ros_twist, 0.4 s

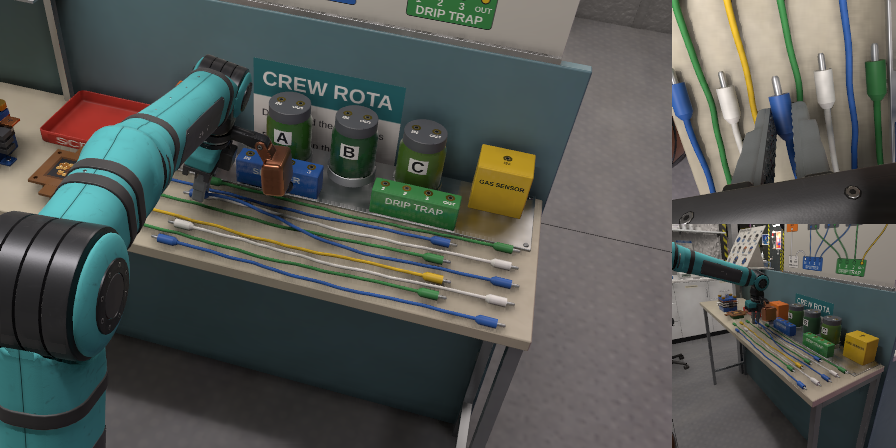R 746 267 51, -5 19 -98, 97 25 0, 14. Camera -41 -331 860, 69 29 -67, 45 -89 7

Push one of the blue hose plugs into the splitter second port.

twist: {linear: {x: 0.080, y: -0.050, z: 0.110}, angular: {x: -0.91, y: -0.32, z: 0.36}}
gripper: {position: 0.000}
